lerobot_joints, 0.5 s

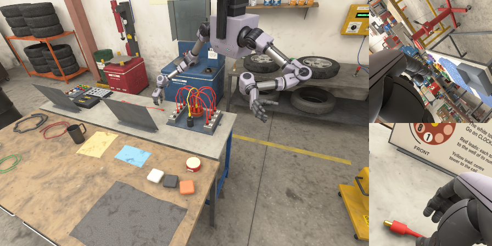R joints 4 34 50 -93 44 111, 452 -433 69, 1 15 -99, 95 31 5, 31, tips 15 24 124, 23 70 126, 5 69 125, -11 40 66, -27 38 59. L joints -27 62 131 -17 -101 0, 318 585 446, -25 95 -18, -93 -19 30, 96, tips 15 12 123, 26 -105 124, 5 -106 125, -16 -106 122, -40 -102 103. Torso joints 693. Base. Camera 1080 1016 1019, -41 -68 -61, -82 57 -8
{"right_j1.pos": 3.8, "right_j2.pos": 33.9, "right_j3.pos": 50.4, "right_j4.pos": -93.5, "right_j5.pos": 44.2, "right_j6.pos": 110.6, "right_grip.pos": 32, "right_thumb_x.pos": 14.9, "right_thumb_y.pos": 24.0, "right_thumb_z.pos": 124.1, "right_index_x.pos": 22.5, "right_index_y.pos": 69.9, "right_index_z.pos": 125.7, "right_middle_x.pos": 5.0, "right_middle_y.pos": 69.3, "right_middle_z.pos": 125.3, "right_ring_x.pos": -11.3, "right_ring_y.pos": 39.9, "right_ring_z.pos": 65.7, "right_little_x.pos": -27.1, "right_little_y.pos": 37.9, "right_little_z.pos": 59.2, "left_j1.pos": -27.2, "left_j2.pos": 62.5, "left_j3.pos": 130.9, "left_j4.pos": -17.5, "left_j5.pos": -101.0, "left_j6.pos": 0.3, "left_grip.pos": 100, "left_thumb_x.pos": 15.0, "left_thumb_y.pos": 12.0, "left_thumb_z.pos": 123.1, "left_index_x.pos": 25.9, "left_index_y.pos": -105.4, "left_index_z.pos": 124.4, "left_middle_x.pos": 5.0, "left_middle_y.pos": -106.2, "left_middle_z.pos": 125.3, "left_ring_x.pos": -16.1, "left_ring_y.pos": -106.4, "left_ring_z.pos": 121.7, "left_little_x.pos": -39.7, "left_little_y.pos": -102.0, "left_little_z.pos": 103.2, "t1.pos": 692.9, "forward.pos": 0.0, "left.pos": 0.0, "turn_left.pos": 0.0}

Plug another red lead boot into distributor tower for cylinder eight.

{"right_j1.pos": 5.2, "right_j2.pos": 31.4, "right_j3.pos": 47.7, "right_j4.pos": -94.1, "right_j5.pos": 46.1, "right_j6.pos": 104.7, "right_grip.pos": 32, "right_thumb_x.pos": 15.1, "right_thumb_y.pos": 23.6, "right_thumb_z.pos": 124.0, "right_index_x.pos": 22.8, "right_index_y.pos": 69.8, "right_index_z.pos": 125.7, "right_middle_x.pos": 5.0, "right_middle_y.pos": 69.6, "right_middle_z.pos": 125.3, "right_ring_x.pos": -11.4, "right_ring_y.pos": 39.8, "right_ring_z.pos": 65.7, "right_little_x.pos": -27.4, "right_little_y.pos": 38.0, "right_little_z.pos": 58.5, "left_j1.pos": -27.2, "left_j2.pos": 62.4, "left_j3.pos": 130.9, "left_j4.pos": -17.5, "left_j5.pos": -101.0, "left_j6.pos": 0.3, "left_grip.pos": 100, "left_thumb_x.pos": 15.0, "left_thumb_y.pos": 12.0, "left_thumb_z.pos": 123.1, "left_index_x.pos": 25.9, "left_index_y.pos": -105.4, "left_index_z.pos": 124.4, "left_middle_x.pos": 5.0, "left_middle_y.pos": -106.2, "left_middle_z.pos": 125.3, "left_ring_x.pos": -16.1, "left_ring_y.pos": -106.4, "left_ring_z.pos": 121.7, "left_little_x.pos": -39.7, "left_little_y.pos": -102.0, "left_little_z.pos": 103.2, "t1.pos": 692.9, "forward.pos": 0.3, "left.pos": -0.1, "turn_left.pos": 0.0}
